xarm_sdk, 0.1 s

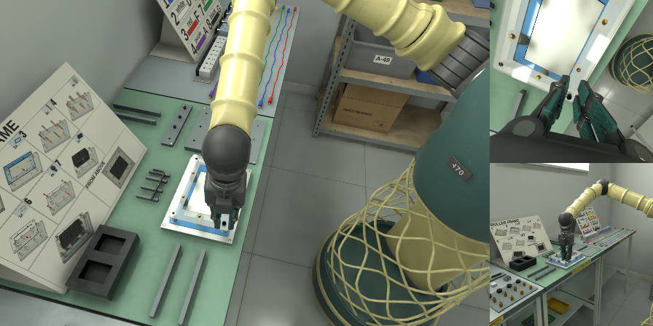R 723 -106 928, 0 0 -100, -92 38 0, 18. Base. Camera 843 234 1568, -26 -57 -77, -94 34 6
arm.set_servo_cartesian([723.0, -105.8, 928.5, 179.9, -0.2, -112.5])
arm.set_gripper_position(136)
base.move(0.0, 0.0, 0.0)

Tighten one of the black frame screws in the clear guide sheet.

arm.set_servo_cartesian([728.3, -106.8, 928.2, 179.7, 0.3, -88.0])
base.move(0.3, 0.1, 0.0)
